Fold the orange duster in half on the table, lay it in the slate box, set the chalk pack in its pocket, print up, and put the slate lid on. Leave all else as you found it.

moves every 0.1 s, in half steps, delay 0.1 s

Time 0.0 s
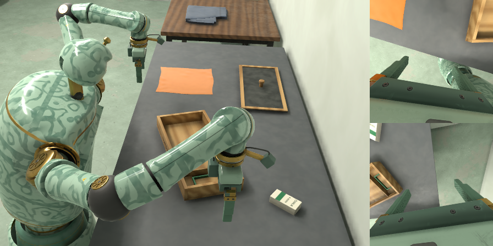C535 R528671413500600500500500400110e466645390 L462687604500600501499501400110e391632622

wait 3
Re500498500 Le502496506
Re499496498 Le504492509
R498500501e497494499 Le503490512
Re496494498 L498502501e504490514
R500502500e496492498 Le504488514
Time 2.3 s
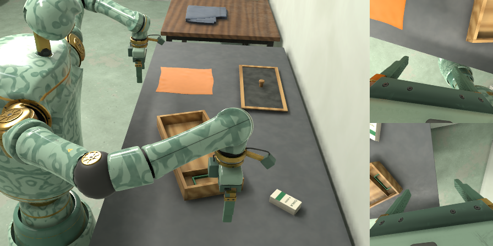C535 R528671413500600500500500400110e461630391 L462688604500600501499501400110e399619637

Re493478504 L500498500500498500500e507496510
Re493480504 L500498500e506498508
R498498501e494480506 Le504498507
Re494480506 Le502498506
Re494480506 Le503498505
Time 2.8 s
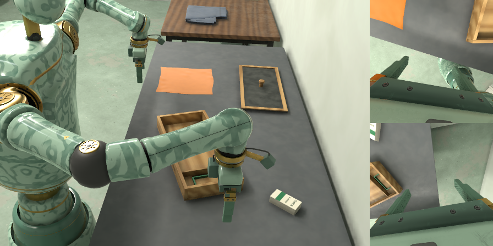C535 R528671413500600500500500400110e460625393 L462687604500600501500501400110e401618640

Re494480506 Le502498503
Re496480508 Le499498503
Re497486507 L498498501e501498502
R498496501e496488505 Le500496500
Re497490502
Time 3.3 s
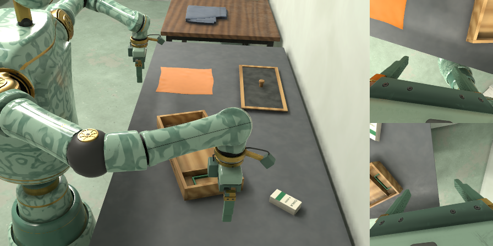C535 R528671414500600500500500400110e458620395 L462687604500600501500501400110e401618641

Re497490502 Le500498500
L499496498
hold
L500498500
hold
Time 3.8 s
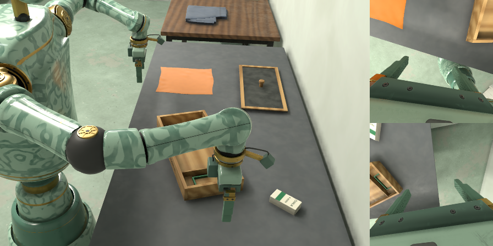C535 R528671414500600500500500400110e458618395 L461687604500600501500501400110e401618641

hold
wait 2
L504502499500506500500
L513506498499516498500
L527514497498530497500
L539520491496544498500
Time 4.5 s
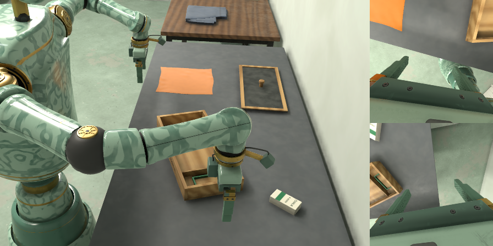C535 R528671414500600500500500400110e458618395 L463688604500600501494501400110e402620641

R500498500 L549526484496556498500
L558530476498566497500e548586475
L566532466498578497500
L572532452498586497500
L575530440499592496500
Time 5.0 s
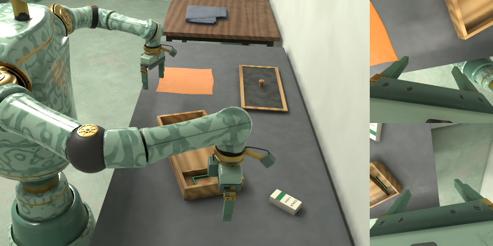C535 R528670414500600500500500400110e458618395 L477695599501600497444498417110e413640636

L576524430501594494500e580576429
L570516422502594496500e581566420
L565510418502590496500e577552417
L558504421502584496500e570536422
L548498427505572497500e559526430
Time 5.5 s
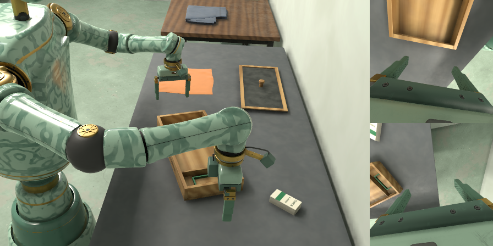C535 R528671414500600500500500400110e458618395 L496701581500600496401499487110e434659617

L537494440505560497500e547516440
L523494456503542498500e530510456
L514494474502524499500
L505496489501510497500
hold
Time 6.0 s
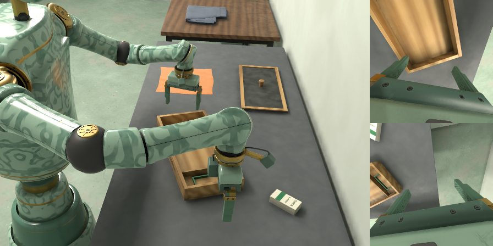C535 R528671413500600500500500400110e458618395 L505700567499600500406499533110e445663603

hold
hold
hold
R499500503502498499500
R499502510504494499500
R499506520507490500500
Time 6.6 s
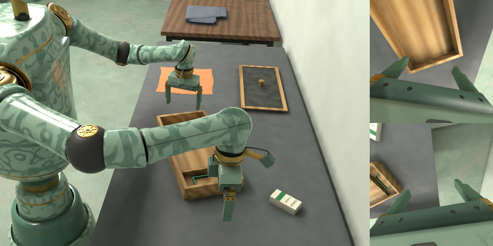C535 R528671414500600500500500400110e458618395 L505700567500600500407500535110e445663603

R501508533509486499500e503502505
R501512545513482498500e504502507
R502512557518478498500e506504508
R501516569521474496500e506508508
R500516579526470495500e507510510
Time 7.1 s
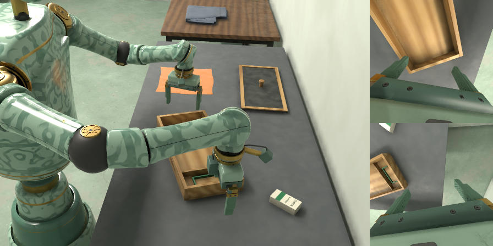C535 R529673423501599511515511402110e459619397 L505700567500600500406500535110e445663603

R498514590530468494500e505510511
R495512600535466491500e508512512
R491510609538466489500e508514512
R488506619543468488500e507516514
R485500625544470487500e508518516
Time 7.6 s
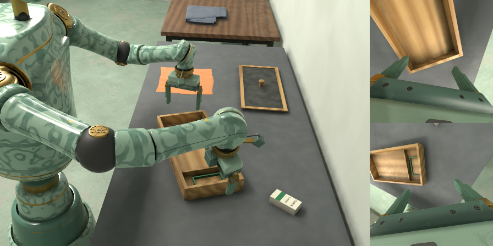C535 R528677448500593538544534417110e461622400 L505700567500600500406500535110e445663603

R485492628548474485500e508518516
R481488630552478484500e509520518
R483480629555484485500e509522521
R485476625553490486500e507524522
R488472619550498486500e506524520
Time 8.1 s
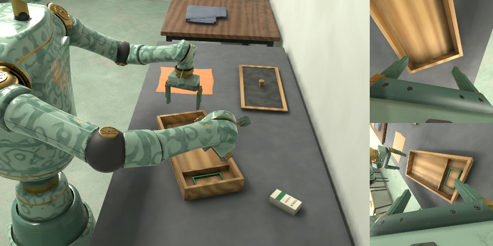C535 R524676482498568573565556450110e464626406 L505700567500600500406500535110e445663603

R492470611549506487500e507524522
R499472599547514491500e506526523
R510478590542520491500e504528524
R521486578533528492500e506526527
R530496567524536493500e506524527
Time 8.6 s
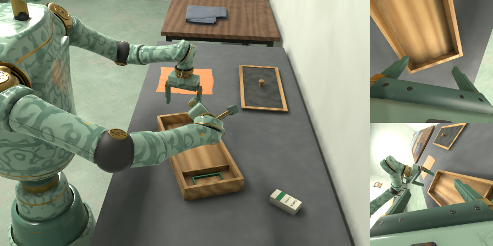C535 R523669510508532594570566471110e466632412 L505700567500600500406500535110e445663603

R535504556514540493500e504524528
R541516543500544493500e506520530
R541528533487544494500e507514532
R533538521475540495500e508512533
R522546512466534499500e506508534
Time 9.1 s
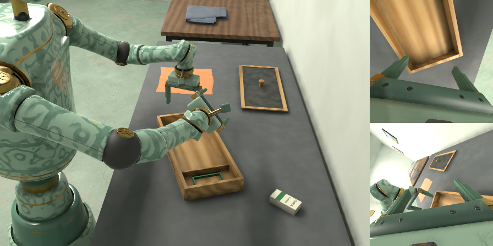C535 R532671523539523589562565456110e468637421 L505700567500600500406500535110e445663603

R508552504456526503500e506506534
R488556501450518507500e506506534
R470560498446508509500e505504533
R455558494444500513500e505502533
R441556491443492516500e505500533
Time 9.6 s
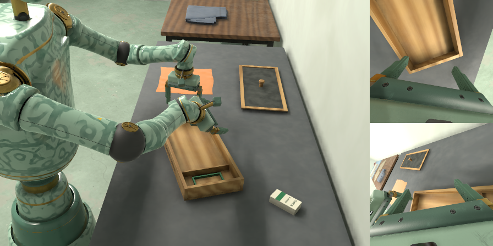C535 R533686525557555561547540421110e469639429 L505700567500600500406500535110e445663603

R427550491444482521500e505500533
R421542490447474521500e504498531
R418534490450470522500e503498529
R419524487454466521500e503500529
R421516486460464522500e502500525
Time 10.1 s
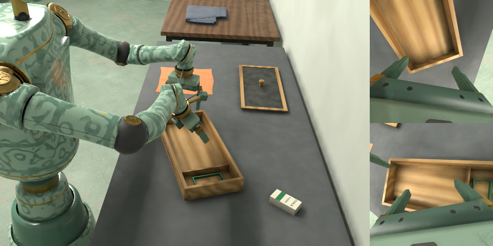C535 R515699522537586534558508419110e470639437 L505700567500600500406500535110e445663603

R425510485464462522500e501498523
R431504486467462519500e499500524
R438498486473464518500e500498522
R445496486477466516500e499498517
R455494487480468513500e501498516
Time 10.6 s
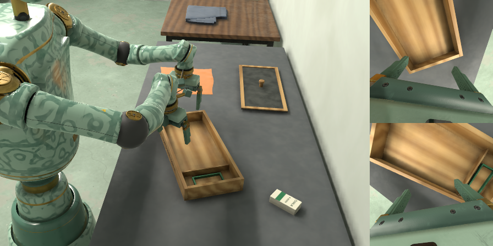C535 R496701519512598513581498442110e470639442 L505700567500600500406500535110e445663603

R463496488483474511500e500500514
R473494492488478511500e501500512
R479494494491484508500e499500510
R485496496493490504500
hold
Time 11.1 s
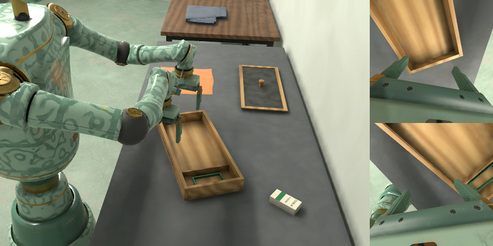C535 R487700516501600502592499462110e470640445 L505700567500600500406500535110e445663603

hold
R500498500500500500500
hold
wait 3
B501503501
B504508504
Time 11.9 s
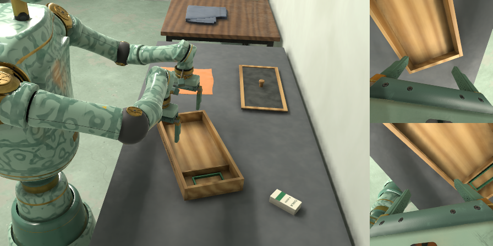C535 R486700516500600500594500465110e470639446 L505700567500600500406500535110e445663603

B507514507
B510520511
B513526514
B516531516
B518537518
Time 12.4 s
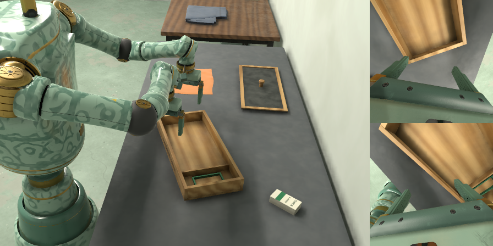C535 R489700527500600500595500467110e476639457 L507700579500600500405500532110e446663614

B520541520
B522544523
B523547524
B524550525
B525552526
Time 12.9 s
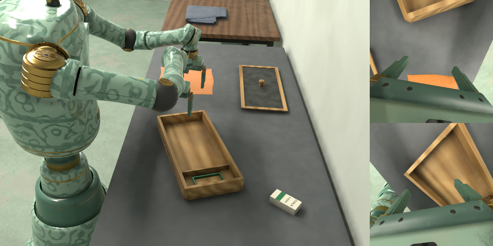C535 R498700558500600500597500475110e490639487 L511700611500600500403500525110e447663640

B525552527
R499500498 B525552526
B525551526
B524549525
B523546523
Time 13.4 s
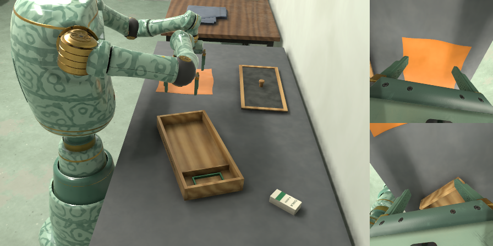C535 R504700593500600500599500483110e503639525 L513700646500600500401500517110e446663674

B521543522
B519539520
B517535517
B515530515
B512524512
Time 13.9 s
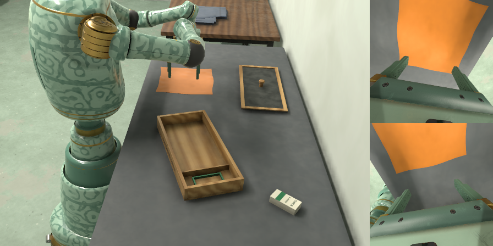C535 R507700628500600500600500492110e511639556 L511700682500600500400500508110e443663700

B509517509
B506511506
hold
hold
hold
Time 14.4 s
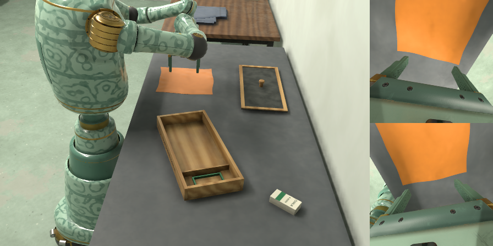C535 R507700640500600500600500495110e514639569 L510700695500600500400500505110e441663711

hold
hold
R500500500500500500481 L500500500500500500481
R499512498 L497512499
R496524498500500500469 L496526501500500500475
